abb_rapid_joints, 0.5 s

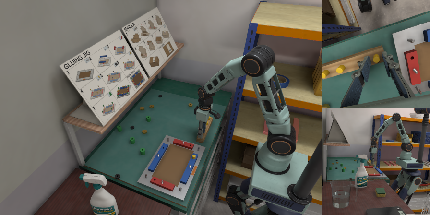R joints -1 22 -24 124 15 36 -31, 396 -134 70, 1 0 -100, 6 100 0, 34. Torso joints 367. Base. Camera 186 829 1010, 34 -71 -62, -91 -41 -3
MoveAbsJ [-0.7,22.2,-23.8,124.3,15.4,36.0,-30.8], vmax, fine, tool0;
g_MoveTo 33.7;
Set_torso [366.9];
Set_base [0.0,0.0,0.0];

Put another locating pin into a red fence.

MoveAbsJ [-0.8,22.1,-23.9,124.4,15.3,36.0,-30.7], vmax, fine, tool0;
g_MoveTo 0.0;
Set_base [-0.1,0.2,0.0];
